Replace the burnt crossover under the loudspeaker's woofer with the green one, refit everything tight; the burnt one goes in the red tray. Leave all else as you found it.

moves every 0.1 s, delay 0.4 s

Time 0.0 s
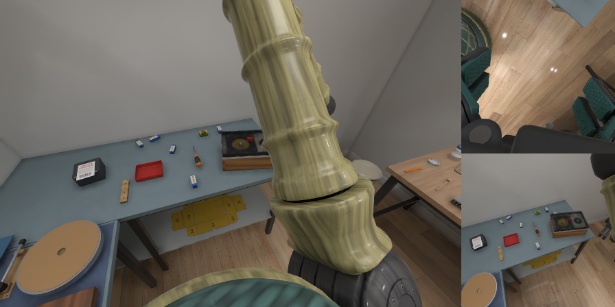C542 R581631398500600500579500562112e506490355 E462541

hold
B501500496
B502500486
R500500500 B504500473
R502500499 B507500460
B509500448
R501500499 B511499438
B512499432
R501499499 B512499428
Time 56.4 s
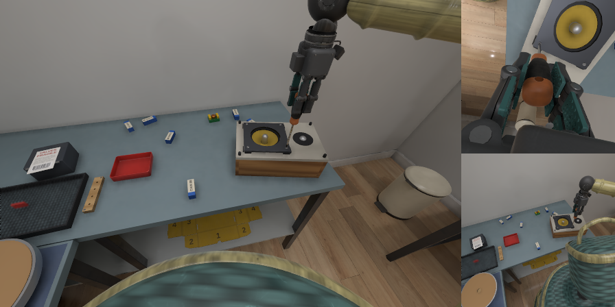C546 R550566364500600500510500599031e652520301 E503546

R500500500500553500500e495484492
R499499500500553500500e495484491
R499499499500552499500e494484492
R499499500500552499500
R499499500500552500500e493481490
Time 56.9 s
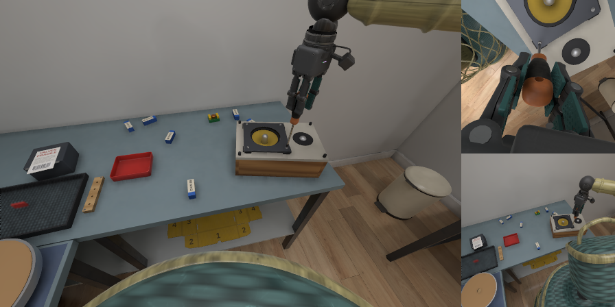C546 R550566364500600500589500546031e649511296 E503546

R500499500500553500500e492482490
R500500500500553499500e491481490
R500499500500553499500
R499499499500552499500e488478488
R499501499501539499500
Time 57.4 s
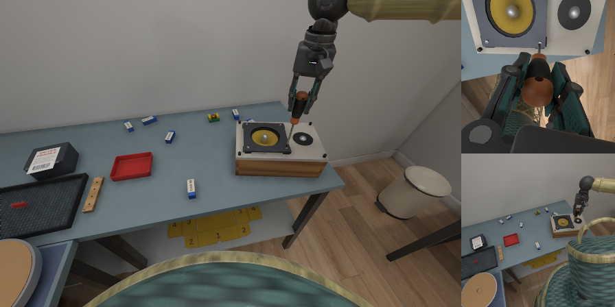C546 R550566364499600500587500451031e645501291 E503546

R500506500500518500500
R500506500500504500500
R500503500
hold
hold
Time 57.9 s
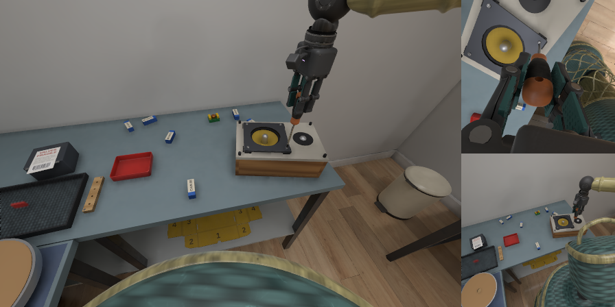C546 R550567364500600500522500402031e640492287 E503546

R500503500500477500500e508513507
R500503500500455500500
R500503500500447501500e514524512
R500503500500447501500e514526512
R500503500500446501500
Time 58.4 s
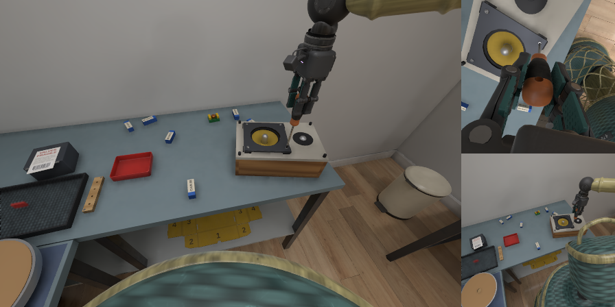C546 R550568364500600500533500405031e641494288 E503546

R500503500499446501500e510522510
R500503500500446501500e510523511
R500503500500446501500
R500503500500446501500e508520509
R500503500500446501500
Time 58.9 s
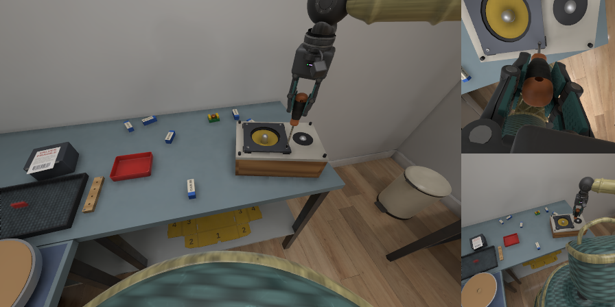C546 R550567364500600500594500465031e646503292 E503546

R500503500499446501500e507521509
R500503500499446501500
R500503500500446501500e506519508
R500503500500446501500
R500503500499447501500e505518508
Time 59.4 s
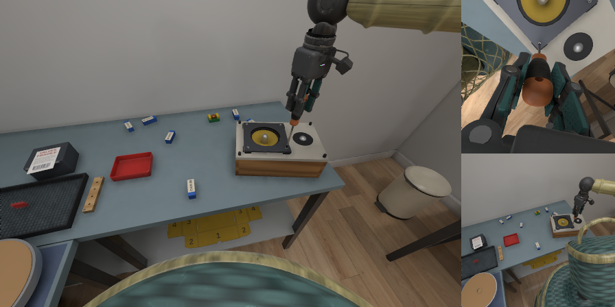C546 R550567364500600500574500567031e650514298 E503546

R500503500499446501500
R500503500499446501500e504518508
R500503500500447501500
R500503501499446500500e503517508
R499503501499446500500
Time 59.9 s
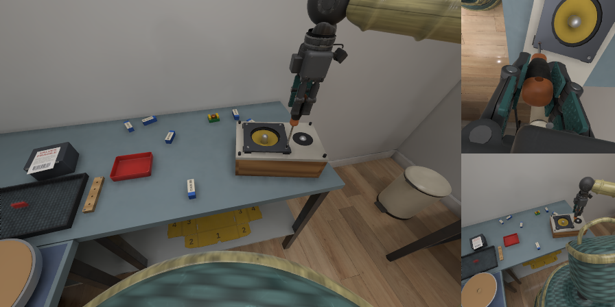C546 R550568364500600500485500599031e652522302 E503546

R499503501499446500500e502516508
R500503500500446501500
R500503500500447501500e502516506
R500502500500450501500
R500498500500468500500
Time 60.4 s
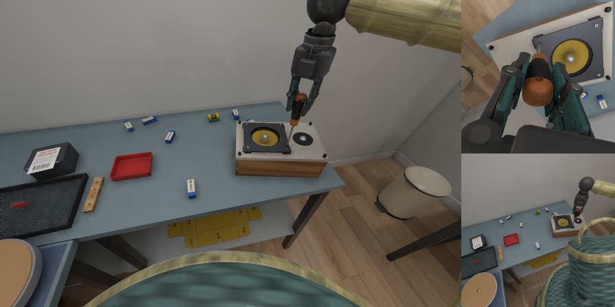C546 R550568365501600500409501542031e653530306 E503546

R500495499500491500500
R500495499500519500500e500496498
R499497500500541500500e500492496
R499499500500551499500
R500499499500553499500e499487494
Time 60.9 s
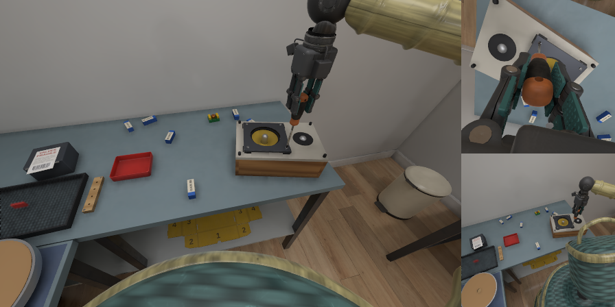C546 R550567364500600500403500477031e653534308 E503546

R500499499500552500500
R500500500500552500500e499488493
R499500500500553499500
R499499500500553499500e498486494
R499498500500552500500
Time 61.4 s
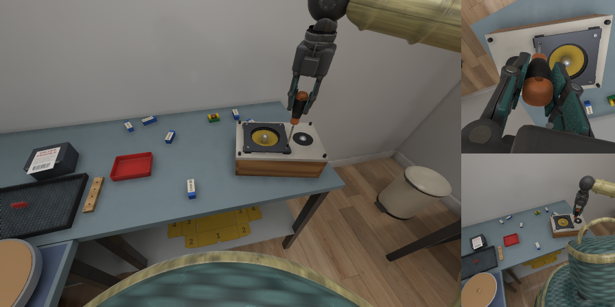C546 R550566364500600500421500562031e653528305 E503546

R500500500500552500500e498487493
R500500499500553499500
R499499499500553499500e496486493
R499498500500552499500
R500500500500552500500e496485492
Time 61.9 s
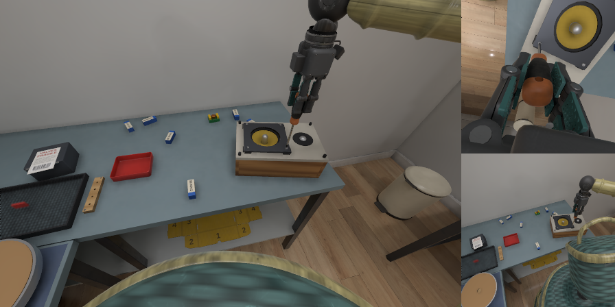C546 R550566364500600500508500600031e652520301 E503546

R500499500500553500500e496485492
R499499499500552499500
R499499500500552499500e494483492
R499499500501553499500
R500499500500553500500e493483490
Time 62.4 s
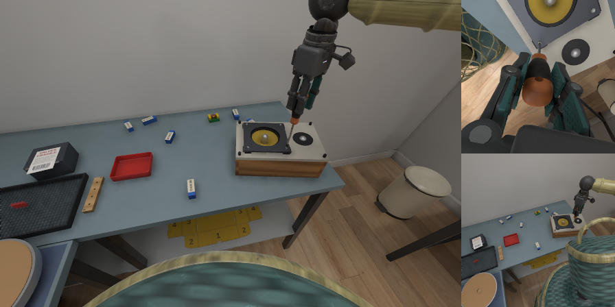C546 R550566364500600500583501556031e650513297 E503546

R499499499500552500500e493484491
R499500500500552499500
R499499500500552499500e489479490
R499499500500553500500
R500500500500549500500e489480489
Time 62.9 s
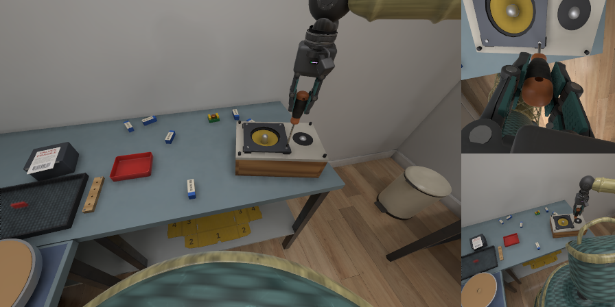C546 R550566364500600500588500453031e646502292 E503546

R500503500500531500500
R500506500500511499500
R500505500
R500503499500500500500
hold
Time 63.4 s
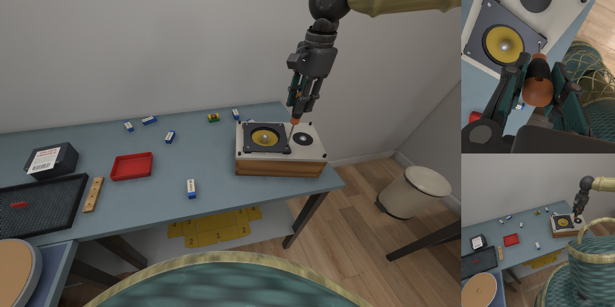C546 R550567364499600500523500403031e640492287 E503546

R500503500
R500503501499496500500
R500503500500478500500e507513507
R500503500500458500500
R500503500500448501500e514524512
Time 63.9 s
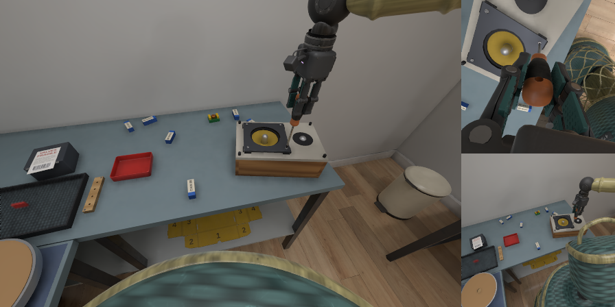C546 R550568364500600501521501402031e640492287 E503546

R500503500500446501500e514525512
R500503500500446501500e512524511
R500503500500446501500
R500503500500446501500e510522510
R500503500500447501500
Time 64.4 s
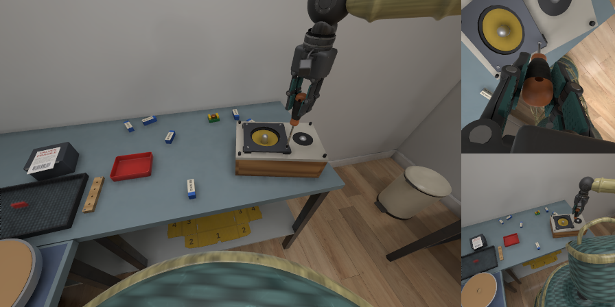C546 R550567364500600500573500432031e643498290 E503546

R500503500500446501500e508521510
R500503500500446501500
R500503500500447501500e507520509
R500503500500447501500
R500503500499446501500e505520509
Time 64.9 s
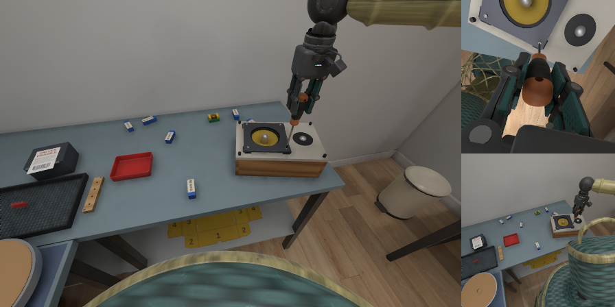C546 R550567364500600500597500523031e648508295 E503546

R500503501499446501500
R500503501499446501500e505519509
R500503500500447501500
R500503500500447501500e504517507
R500503500500446501500
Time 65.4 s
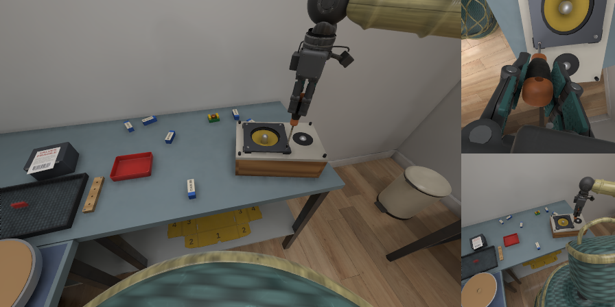C546 R550567364501600500534500594031e651517300 E503546

R500503500500446500500e502517508
R500503500500446500500
R500503501500446500500e502516507
R500503501499446501500
R500503501499447500500e502515507
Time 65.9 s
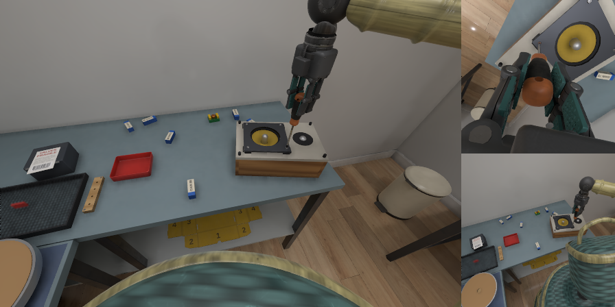C546 R550567364500600500432500574031e653527304 E503546

R499502500500450500500
R500499499500468500500
R500495499500492500500
R500494499500519500500e500496498
R500497500500541500500e499493497
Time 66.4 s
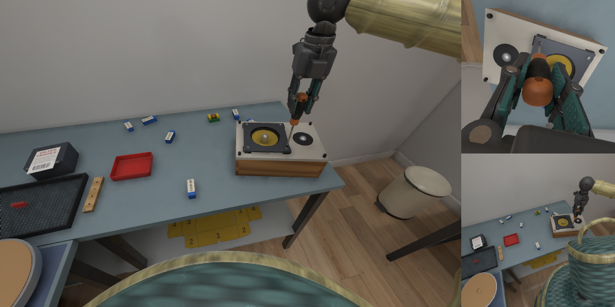C546 R550567365500600500400500495031e653532307 E503546

R500500500500551500500
R500499500500553499500e499486493
R499498499500552499500
R499499500500552500500e498487494
R499500500500552500500
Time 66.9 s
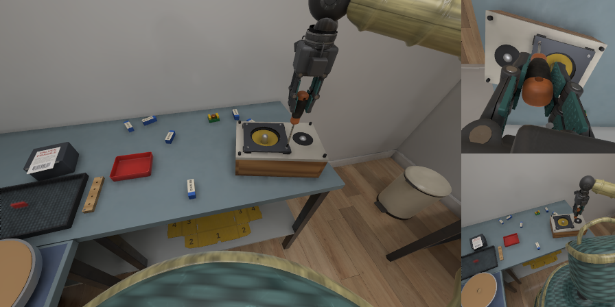C546 R550566364500600500402500517031e653532307 E503546

R500500499500553500500e498487493
R499499499500553499500
R499499500500553499500e497486494
R499499500500552499500
R500500500500552500500e497486492
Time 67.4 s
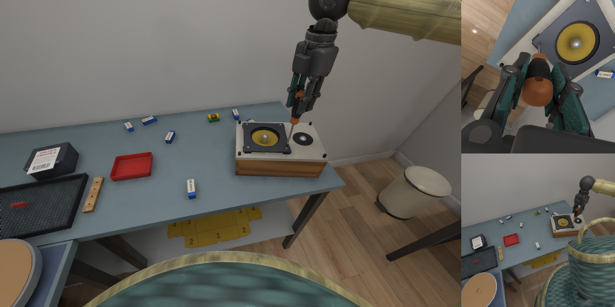C546 R550566364500600500460500592031e652524303 E503546

R500499499500552500500
R500499499500553499500e496485492
R499499500500553499500
R499500500500553500500e495484492
R500499500500553500500e495484491
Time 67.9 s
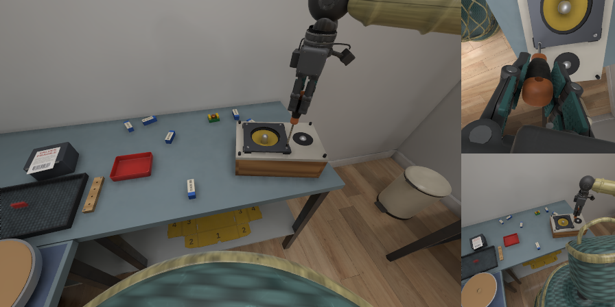C546 R550566364500600500562500578031e650514298 E503546

R500499500500553499500e494483491
R499499500500552499500
R499499500500552499500e492481490
R499499499500552500500
R500500500500552500500e490481489
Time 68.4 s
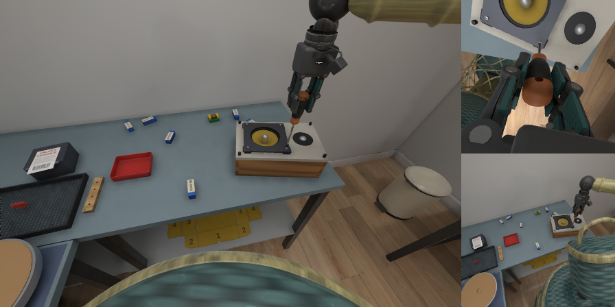C546 R550566364500600500600500500031e648507294 E503546

R500499500500553499500e489480489
R499500500500549499500
R499503500500530500500
R500506500501511500500e499498500
R501505500
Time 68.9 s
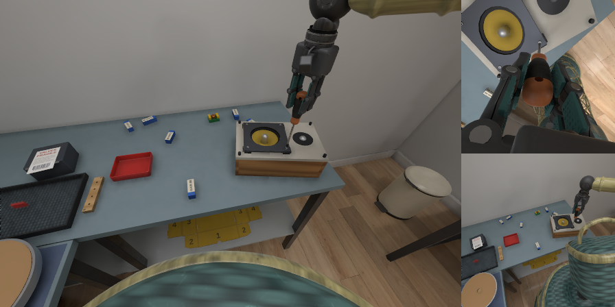C546 R550566364500600500546500411031e642495288 E503546

R500503500
hold
hold
R500503500500478500500
R500503500500455500500e512521511
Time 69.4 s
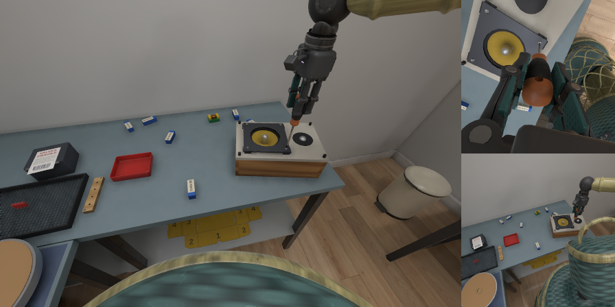C546 R550568364499600500520500402031e640492287 E503546

R500503500500447500500
R500503501499447501500e513524512
R500503500500446501500
R500503500500446501500e511523511
R500503500500446501500
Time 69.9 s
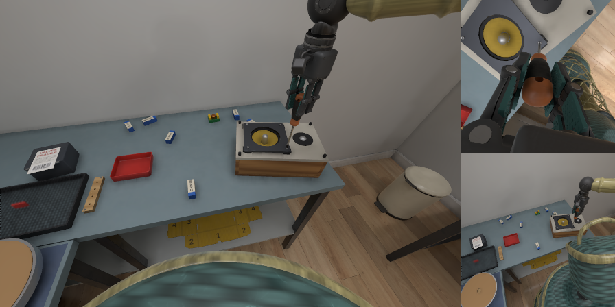C546 R550567364500600500558500419031e642495288 E503546

R500503500500447501500e509522510
R500503500500446501500
R500503500500446501500e507521510
R500503500500446501500
R500503500500447501500e506519509
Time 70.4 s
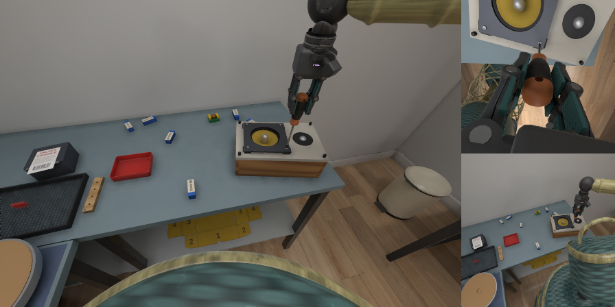C546 R550567364500600500599500513031e648508295 E503546

R500503500500446500500
R500503500500446500500e505518508
R500503500500446501500
R500503501499447501500e504518508
R500503501499446500500
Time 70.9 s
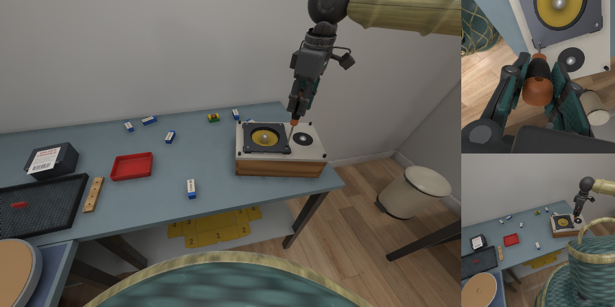C546 R550567364500600500552500585031e651515298 E503546

R500503500500446500500e503517508
R500503500500447501500
R500503500500446501500e502517508
R499503501500446500500
R499503501500446500500e501515508
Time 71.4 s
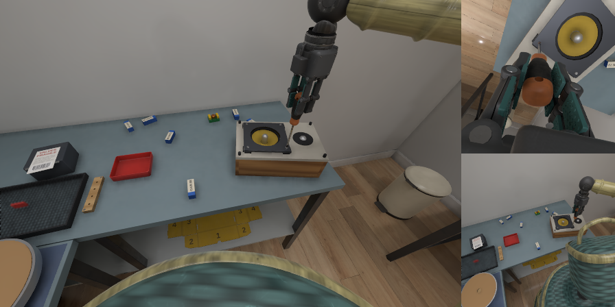C546 R550567364500600500457500590031e652523302 E503546

R500503500500446500500
R500502500500450501500e502515506
R500499500500468500500
R500495500500491500500
R500494500500519500500
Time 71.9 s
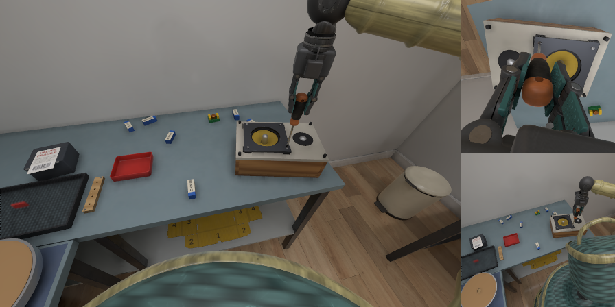C546 R550567365500600500400500504031e653532307 E503546

R500496499500542499500e499489495
R499499499500551499500e499489495
R499500500500552500500
R500500500500552500500e499487493
R500499499500553499500
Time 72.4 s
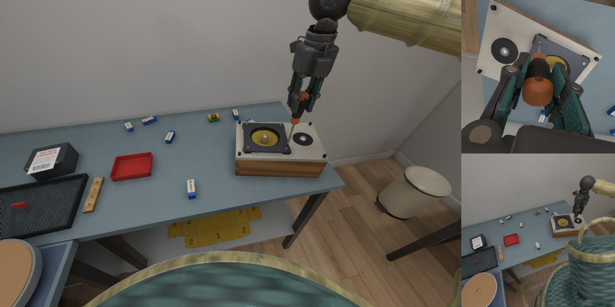C546 R550566365500600500400500498031e653532307 E503546

R499499500500552499500e498486493
R499499500500552500500
R499499500500552500500e498487493
R500499499500553499500
R499500499500553499500e497486493
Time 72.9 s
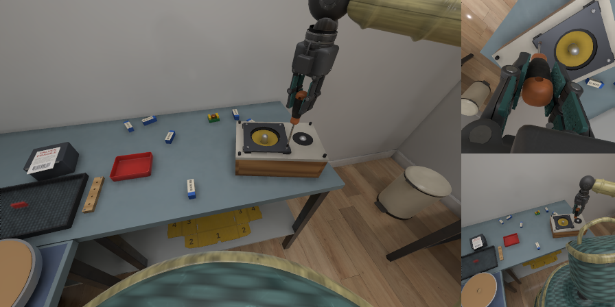C546 R550566364500600500443500582031e652525303 E503546

R499499499500553499500
R500499500500552500500e496486493
R500499500500552500500
R499500500500552499500e495484492
R499499500500553499500
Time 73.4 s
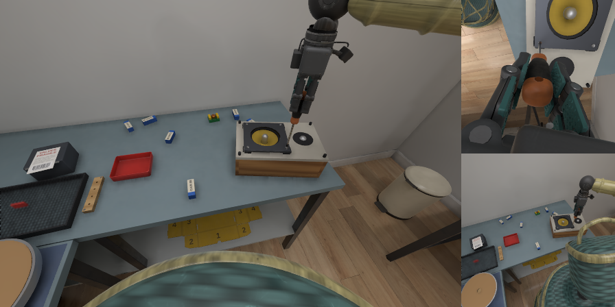C546 R550566364500600500537500593031e651517300 E503546

R499499500500553499500e494483491
R500499499500552500500
R500500500500552500500e493483491
R499499500500552499500e492482491
R499499500500553499500
